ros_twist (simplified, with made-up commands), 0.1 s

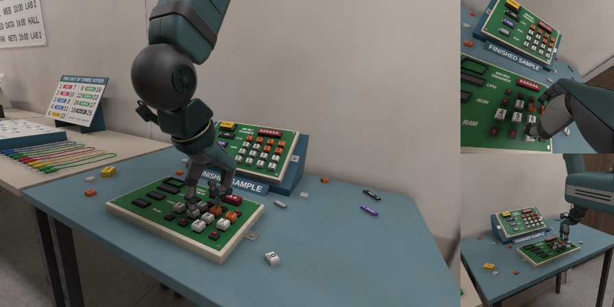R 365 -21 62, -5 16 -99, 94 -33 -10, 24, tips 15 19 124, 16 72 125, 6 44 74. Base. Camera 63 -249 272, 82 50 -29, 53 -85 5

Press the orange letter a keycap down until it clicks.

twist: {linear: {x: 0.002, y: 0.008, z: -0.048}, angular: {x: 0.00, y: 0.00, z: 0.00}}
gripper: {position: 0.022}
thumb: {thumb_x: 0.000, thumb_y: 0.000, thumb_z: 0.000}
index: {index_x: 0.000, index_y: 0.000, index_z: 0.000}
middle: {middle_x: 0.000, middle_y: 0.000, middle_z: 0.000}
cmd_vel: {linear: {x: 0.000, y: 0.000}, angular: {z: 0.00}}
